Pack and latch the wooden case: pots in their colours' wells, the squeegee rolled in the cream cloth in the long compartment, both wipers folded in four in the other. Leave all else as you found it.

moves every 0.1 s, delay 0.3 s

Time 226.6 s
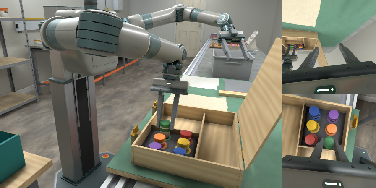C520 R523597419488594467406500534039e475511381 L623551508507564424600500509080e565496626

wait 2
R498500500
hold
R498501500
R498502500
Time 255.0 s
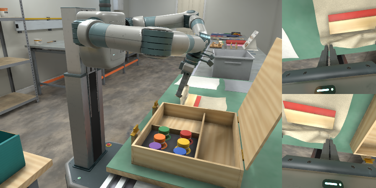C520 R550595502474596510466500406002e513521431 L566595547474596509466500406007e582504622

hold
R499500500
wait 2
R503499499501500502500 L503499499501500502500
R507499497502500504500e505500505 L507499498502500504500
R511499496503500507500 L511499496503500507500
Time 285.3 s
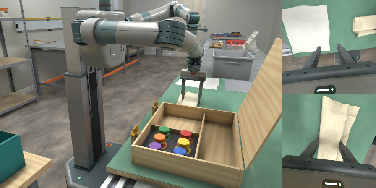C520 R570610517500600499406500534074e527515449 L581571594500600500466500406063e561488675

R499458495e495476496
R499458495e495476497
R499458494e494477496
R499459494e494477497
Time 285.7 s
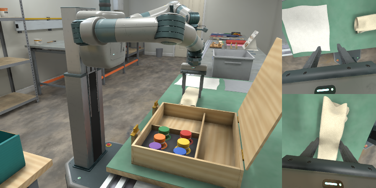C520 R570598516500600499406500534074e526508447 L581571594500600500466500406063e561488675

R499461493e493478496
R499465493
R500471494
R500479495
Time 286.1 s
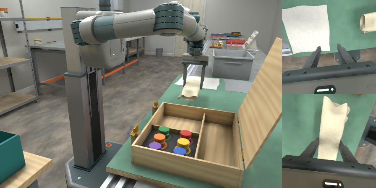C520 R571587515500600499406500534074e523501446 L581571594500600500466500406063e561488675

R499487497
hold
hold
hold
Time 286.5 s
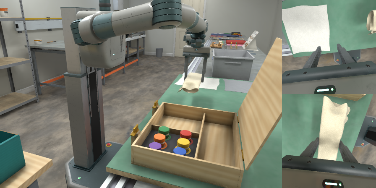C520 R571579513500600499406500534074e522496445 L581571594500600500466500406063e561488675

hold
R499498499
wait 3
R498496492
R497493483
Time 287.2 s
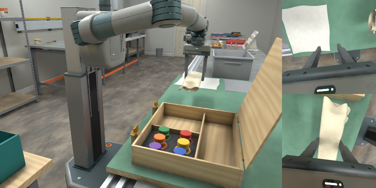C520 R571578513500600499406500534074e522496445 L581571594500600500466500406063e561488675

R496490469
R495489458
R495489449
R495489443
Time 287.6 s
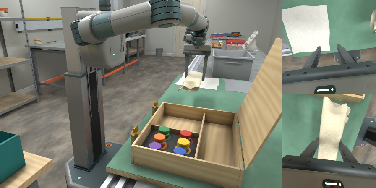C520 R571576509500600499406500534074e520496442 L581571594500600500466500406063e561488675

R495490440
R496491439e469500469
R496493438499500499500e468500470
R497494437499500497500e467501471
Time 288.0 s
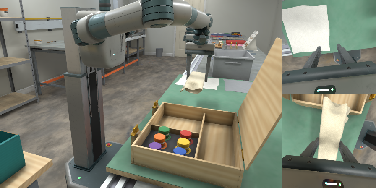C520 R570573493500600500406500534074e511496432 L581571593500600500466500406063e561488675

R497495437498501495500e466502472
R498496437498501494500
R498497437497501494500
R499498437497500494500
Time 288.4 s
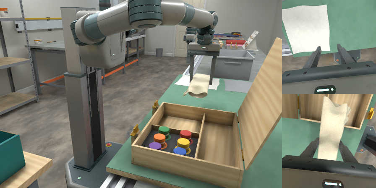C520 R569572474502600499406502534074e501496422 L581571594500600500466500406063e561488675

R500500437497500494500
R500501437498500494500
R500502437498500494500
R500504438498500494500e473510484
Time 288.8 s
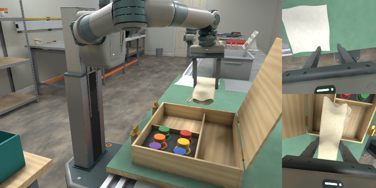C520 R570571454509600497406509534074e490498414 L581571593500600500466500406063e561488675

R501506438497500494500e474509486
R501509438497501495500e477510488
R502513439497501494500e482512490
R503518442497501494500
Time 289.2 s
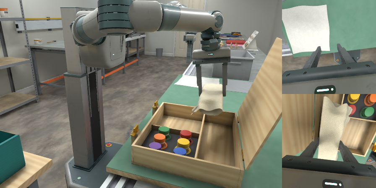C520 R570573435515599495407516534075e480501408 L581571593500600500466500406063e561488675

R504528450497500494500
R504536460498500494500
R502537475498500496500
R500531487
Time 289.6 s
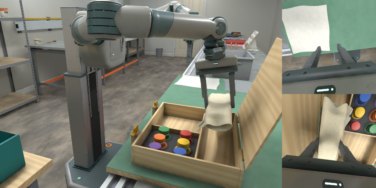C520 R572578417521598492409522534075e474505405 L581571593500600500466500406063e561488675

R499523496
R498516500
R499509501
hold
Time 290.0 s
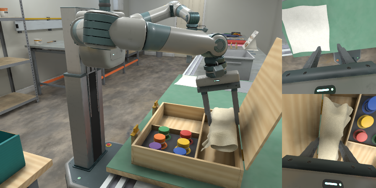C520 R573589410524597491409526534075e473511404 L581571593500600500466500406063e561488675

hold
hold
hold
hold
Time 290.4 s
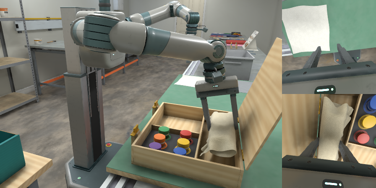C520 R573592410524597491409526534075e473512404 L581571593500600500466500406063e561488675

hold
hold
R499498502
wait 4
R499503501
R499507501
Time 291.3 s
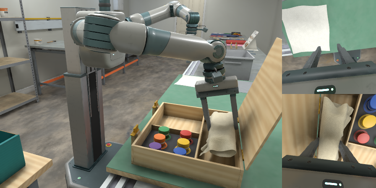C520 R573592411524597491409526534075e473512404 L581571593500600500466500406063e561488675

R498511501
R498512501
R498515501501500500500
R497517501501500502500
R496519501502500504500
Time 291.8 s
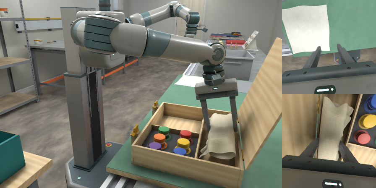C520 R573595411524597491409526534075e473513404 L581571593500600500466500406063e561488675

R496518502502500506500
R496518502503500509500
R496517502504500511500e525505511
R496516502504500512500
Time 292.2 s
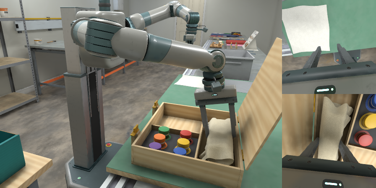C520 R572602411520598493408521534075e475516404 L581571593500600500466500406063e561488675

R497514502504500511500
R497512502504500511500
R497510502503500509500
R497506501502500507500
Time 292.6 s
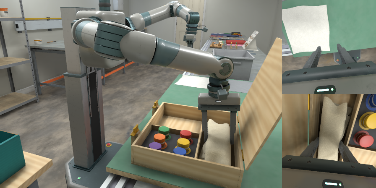C520 R571607411509600497407510535075e482518408 L581571593500600500466500406063e561488675

R498503501
hold
hold
hold
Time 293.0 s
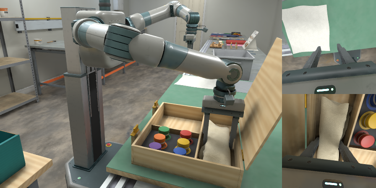C520 R570609411500600499406501535074e487519410 L581571593500600500466500406063e561488675

L499499500
R499500500500500500510
hold
hold
hold
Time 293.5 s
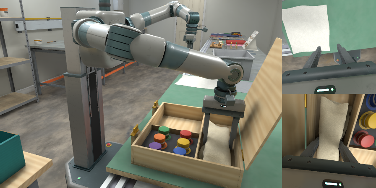C520 R570609412500600499406500535083e488519410 L581571593500600500466500406063e561488675

hold
R501498500
R500496500
R500491500
R501485500
R501477500
R501470500
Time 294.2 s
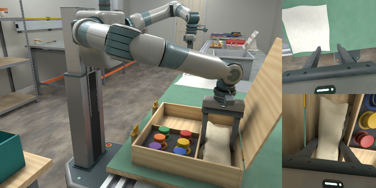C520 R570609412500600499406500535084e487519410 L581571593500600500466500406063e561488675

R501462500
R499457502
R497454504
R496453506500500500497
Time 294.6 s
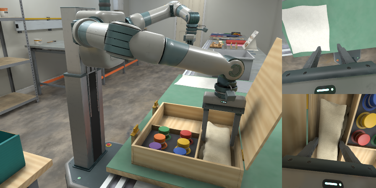C520 R570603412500600500406500535084e487516410 L581571593500600500466500406063e561488675

R495452508e497475501
R494453510
R493454513
R492455515
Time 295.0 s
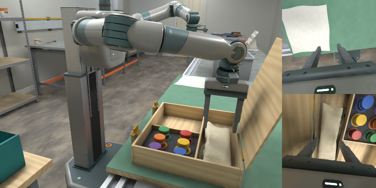C520 R570588413500600499406500535081e485509409 L581571593500600500466500406063e561488675

R492459516
R492463516
R493471514
R495478511
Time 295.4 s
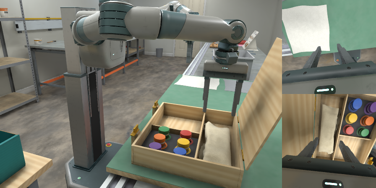C520 R568576416500600499406500535081e483502409 L581571593500600500466500406063e561488675

R496486507
hold
hold
hold
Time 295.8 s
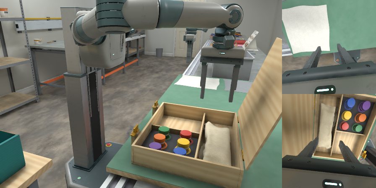C520 R566567420500600499406500535081e481498409 L581571593500600500466500406063e561488675

hold
B500502500
B500509500
B499518500
B498528500
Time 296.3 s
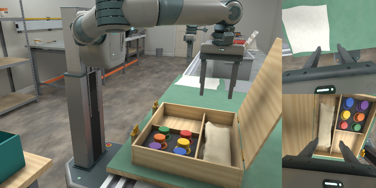C520 R566566421500600500406500535081e481498410 L581571593500600500466500406063e561488675

B497538500
B497547501
B497553501
B497559500
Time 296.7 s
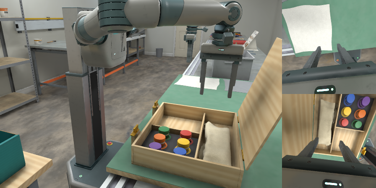C520 R568566428500600500406500535081e485498420 L583571601500600500466500406063e564488686

B496564500
B496568500
B496569501
B496570501
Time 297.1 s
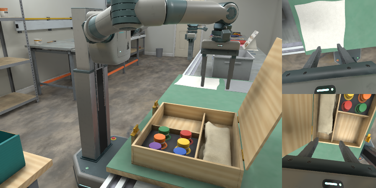C520 R577566455500600500406500535081e492498443 L591571627500600500466500406063e571488709

B496570501
B496569500
B496565500
B496560501
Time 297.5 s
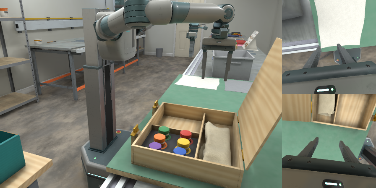C520 R584566480500600500406500535081e501498472 L598571653500600500466500406063e579488738

B497553501
B497546500
B498538500
B498530500
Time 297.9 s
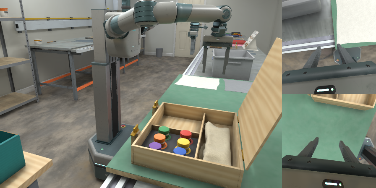C520 R593565509500600499406500534081e508498497 L607571682500600499466499406063e586488763

B499521501
B499511500
hold
hold
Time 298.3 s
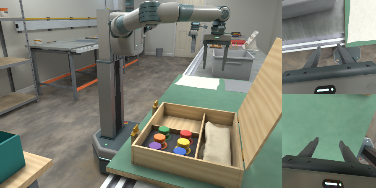C520 R597566521500600499406500535081e512498510 L611571694500600499466499406063e590488776

hold
hold
hold
R499499508500500500497 L499500497500497500500
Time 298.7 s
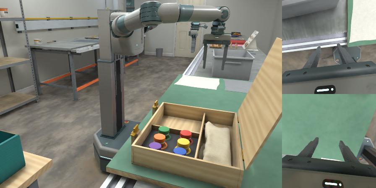C520 R597566522500600500406500535081e512498510 L611571695500600500466500406063e590488776

R499500513 L499500491500493500497
R499501520500500500497 L498501483500488500500
R499502525500501500494 L498502478500484500500
R499502530 L498503473500481500500
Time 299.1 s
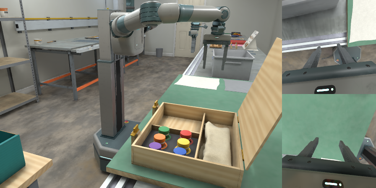C520 R597566523500600500406500535078e512498511 L611571695500600500468500405063e591488775

R499503535500501500496 L499504471500478500497
R499504539 L499505469500477500500e515492466
R499506542500501500496 L500506468500476500500e515493465
R499508543 L500508469500476499500e514494465
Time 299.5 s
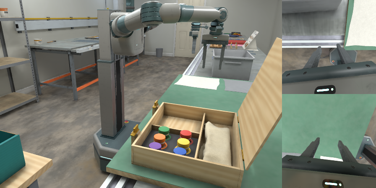C520 R597567531500600499406500535068e514498511 L611572688500600500484500401057e595486768

R498509544501501500496 L501509469499476499495e513496466
R498511544 L501510470499476499500
R498512544501501500496 L502511470499477500500
R498514544 L502513470500477500500
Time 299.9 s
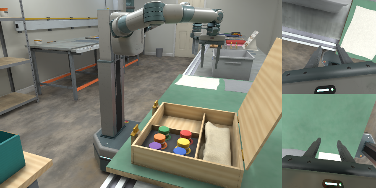C520 R597569543500600499407500536060e518498514 L611574678500600500509500400052e599484758

R497516542500501500496e520502512 L503515471500476500496
R498518541 L503517472500476500500
R497520540500501500496 L504518474499476499500
R497522540 L504520476499476500500
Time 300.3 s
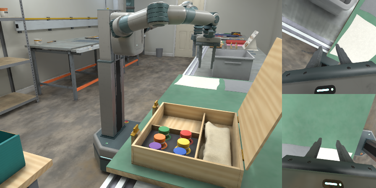C520 R596573557500600499407500537052e523499516 L612578669500600500534500406048e603484747

R496523539501501500496 L505521477499476499495e509509471
R496526537 L506522479500476500500e508509471
R497528534501500499497 L506524480500477500500
R496531532500500499500 L506525482500477500500
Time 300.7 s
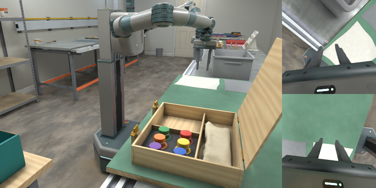C520 R596579569500600499407500538044e528500520 L614584660500600500557500418043e606486738

R497532530 L505526483500477499497
R496534528500501500500 L505528486500476499500
R496535526 L505528488499477499500
R496535521e515518511 L505530490499480500500
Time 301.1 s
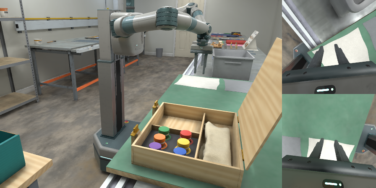C520 R595588579500600500408500538041e534505523 L616591654499600500576501435040e608489730

R497533516 L505530492499484500500
R497530512 L503529494500489500500e505518485
R498526508 L502526496e504515487
R498522506 L500521498500498499500
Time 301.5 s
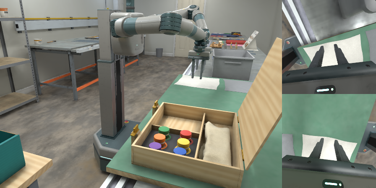C520 R594599587500600500408500539041e539510527 L618601650500600500589500455040e610494725

R498519503 L500515499
R499514502 L500512500
R499511501 L499509500
R499508501 L499508500
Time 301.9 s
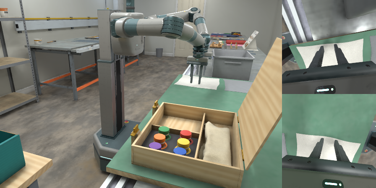C520 R593608589500600500408500539041e541515528 L619609649500600500592500461040e611498722

R499506500 L499506500
hold
hold
R500501500500500500497
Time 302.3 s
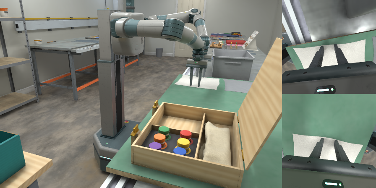C520 R593612590500600500408500539041e541517529 L619612649500600500592500461040e612500721

hold
hold
hold
hold
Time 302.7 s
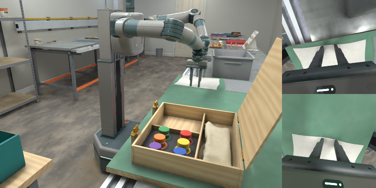C520 R593612590500600500408500539039e541517529 L619612649500600500592500461040e612500721

hold
R499501500500500500493 L499502500500500500492
hold
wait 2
R499501500500500500495 L499502501500500500494
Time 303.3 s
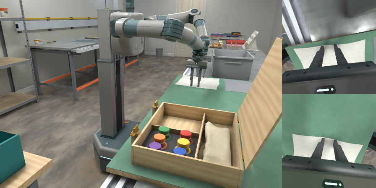C520 R593612590500600500408500539032e541517529 L619612649500600500592500461033e612500721

hold
hold
hold
hold
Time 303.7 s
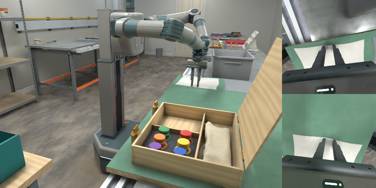C520 R593612590500600500408500539028e541517529 L619612649500600500592500461027e612500721

R499499500 L499499500
hold
L499499500500500500503
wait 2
R499495500500500500492 L499495501500500500492
R500489500 L499489501
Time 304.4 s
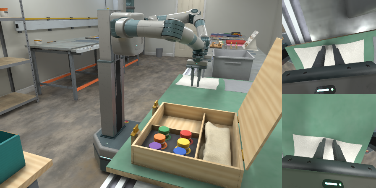C520 R593612590500600500408500539027e541517529 L619612649500600500592500461030e612500721

R500480500500499500492 L500481500500499500492
R501473500500499500492 L500474500
R501468499500499500494 L501469499500499500494
R502465498500499500495 L501466499500499500500
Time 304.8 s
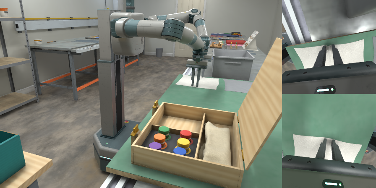C520 R594610589500600500408500539014e541516528 L619610649500600500592500461014e611498722

R504464497500498500497 L503464499500498500497
R506463497 L503464499500498500500
R508463496500498500500 L505464498e495481502
R509464496 L506464498500498500500
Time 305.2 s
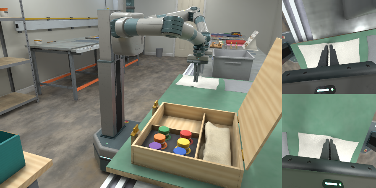C520 R594601589500600500407500538000e539510528 L619601648500600500592500462000e610493724

R511464496500498500500 L507464497
R512465495 L508465497
R513468495e502482506 L508467497500499500500
R513472495500499500500e503486506 L509471497
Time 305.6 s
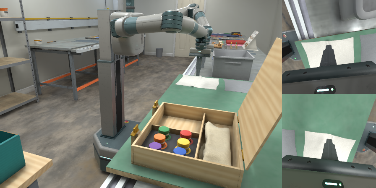C520 R597590588500600500407500536000e539504528 L621590648500600500593500464000e608487725

R511478496e503488506 L507477497500499500500
R509483497e503495504 L506482498
R505489497e502497503 L503489498500499500500
L501494499
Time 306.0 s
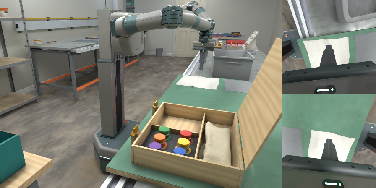C520 R601581586500600500406500535000e539499529 L624581647500600500594500465000e607483725

hold
hold
hold
hold
